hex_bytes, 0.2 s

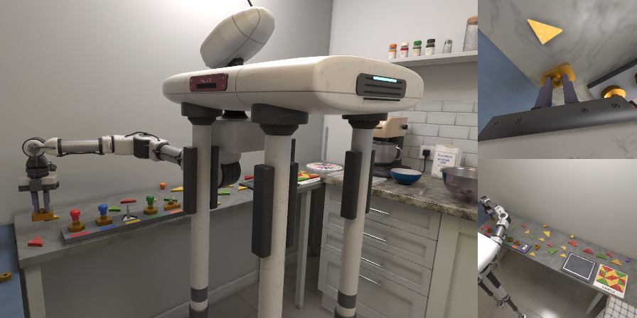R -697 386 989, 0 100 0, 96 0 28, 20. Base. Camera 1320, 0 19 98, 100 -2 0

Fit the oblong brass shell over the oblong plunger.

84CA037208057F794AFFF800800800
